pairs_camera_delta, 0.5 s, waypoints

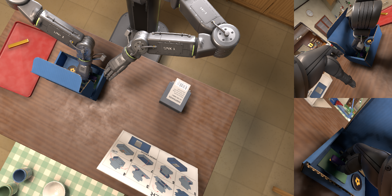R -289 -106 1024, -1 13 99, -39 91 -12, 14, tips 12 24 105, 19 51 105, 5 51 105, -8 35 47, -18 35 43. L -140 -130 895, -18 23 96, 83 -48 27, 81, tips 13 11 103, 18 -88 104, 4 -89 105, -10 -90 102, -24 -87 86. Base. Camera 1047, 1 -13 -99

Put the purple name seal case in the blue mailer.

R: position x=-2 y=+3 z=+20 rotation rx=-0.3 ry=+0.1 rz=+0.0 grip=+2 thumb thumb_x=+0 thumb_y=-1 thumb_z=+0 index index_x=+0 index_y=+2 index_z=+0 middle middle_x=+0 middle_y=+1 middle_z=+0 ring ring_x=+0 ring_y=-1 ring_z=+0 little little_x=+0 little_y=+0 little_z=+0 | L: position x=+0 y=+0 z=+0 thumb thumb_x=+0 thumb_y=+0 thumb_z=+0 index index_x=+1 index_y=-1 index_z=-1 middle middle_x=+0 middle_y=+1 middle_z=+0 ring ring_x=+0 ring_y=+0 ring_z=+0 little little_x=+0 little_y=-1 little_z=-1 | base forward=+0 left=+0 turn_left=+0.0
